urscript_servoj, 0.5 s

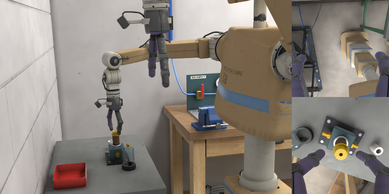R joints 87 47 -96 60 -81 2 174, 445 -459 998, 1 0 -100, 34 -94 0, 58, tips 0 -37 146, 0 37 147. L joints 153 11 -139 80 -77 64 -131, 394 246 1334, 0 0 -100, 0 -100 0, 126, tips 0 75 146, 0 -74 147. Torso joints 635. Base. Camera 560 1031 1457, -17 -96 -21, -98 18 -4
servoj([1.5187, 0.8195, -1.6754, 1.0500, -1.4154, 0.0399, 3.0282]) # right
rq_move(138) # right
set_thumb([0.000, -0.037, 0.146]) # right
set_index([0.000, 0.037, 0.147]) # right
servoj([2.6619, 0.1876, -2.4295, 1.4033, -1.3503, 1.1147, -2.2937]) # left
rq_move(0) # left
set_thumb([0.000, 0.075, 0.146]) # left
set_index([0.000, -0.074, 0.147]) # left
set_torso([0.635])
set_base([0.000, 0.000, 0.0000])

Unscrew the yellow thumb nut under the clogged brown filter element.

servoj([1.4562, 0.8141, -1.5590, 1.0127, -1.4601, -0.0279, 3.0188]) # right
rq_move(150) # right
set_thumb([0.000, -0.032, 0.146]) # right
set_index([0.000, 0.032, 0.147]) # right
servoj([2.6583, 0.1929, -2.4233, 1.4093, -1.3489, 1.1067, -2.2870]) # left
set_torso([0.637])
set_base([0.000, 0.000, 0.0004])
